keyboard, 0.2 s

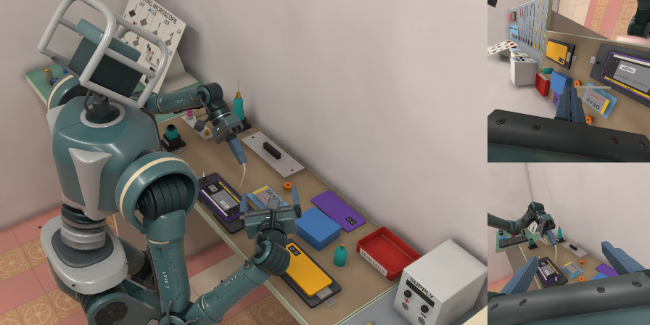R 65 928 993, 1 7 100, 98 -20 1, 110. L -1 1020 1241, 45 65 -62, -38 76 53, 0. Base. Camera 1203, 0 64 77, 100 0 0

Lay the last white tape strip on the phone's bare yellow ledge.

L> a8 f11 w5
